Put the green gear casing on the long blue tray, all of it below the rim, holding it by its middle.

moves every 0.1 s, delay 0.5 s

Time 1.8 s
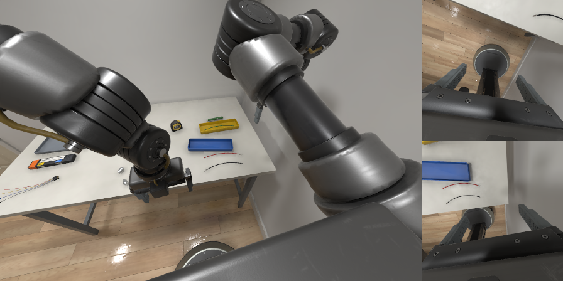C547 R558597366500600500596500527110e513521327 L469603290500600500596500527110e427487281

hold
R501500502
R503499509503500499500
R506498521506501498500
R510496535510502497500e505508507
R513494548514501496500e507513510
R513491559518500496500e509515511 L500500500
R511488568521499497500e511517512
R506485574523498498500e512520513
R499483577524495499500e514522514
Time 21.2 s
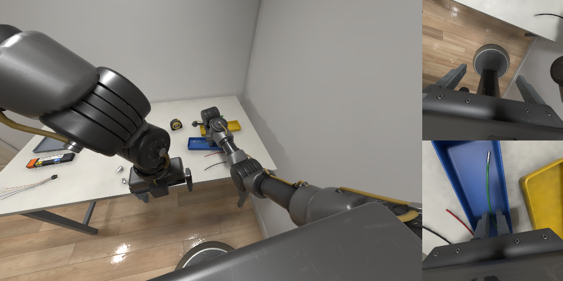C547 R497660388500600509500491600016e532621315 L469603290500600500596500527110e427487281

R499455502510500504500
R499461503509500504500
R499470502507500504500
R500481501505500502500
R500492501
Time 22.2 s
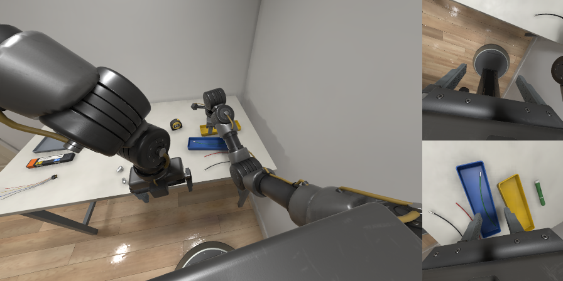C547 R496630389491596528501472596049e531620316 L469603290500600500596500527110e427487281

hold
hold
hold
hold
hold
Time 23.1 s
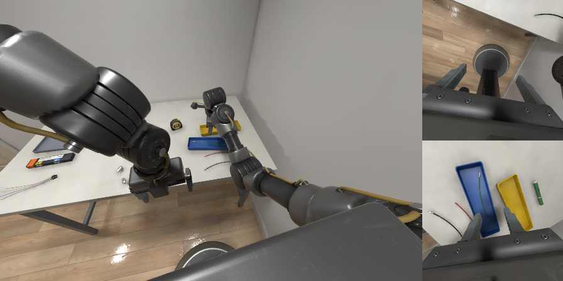C547 R496630389491596528501472596049e531620317 L469603290500600500596500527110e427487281

done
